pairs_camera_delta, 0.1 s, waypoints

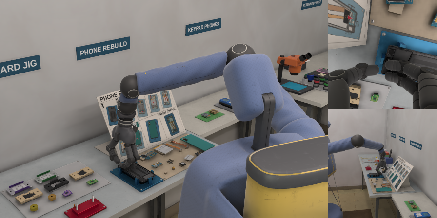R -181 232 1745, -13 94 30, 79 29 -54, 12, tips 0 -18 158, 15 15 154, -15 17 160. Base. Camera 935, 1 -92 -40

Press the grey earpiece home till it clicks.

position x=-1 y=+11 z=+6 rotation rx=-0.4 ry=-0.8 rz=+0.8 grip=+2 thumb thumb_x=+0 thumb_y=+1 thumb_z=+0 index index_x=+0 index_y=+4 index_z=+12 middle middle_x=+0 middle_y=+0 middle_z=+1 | base forward=+0 left=+1 turn_left=+0.0
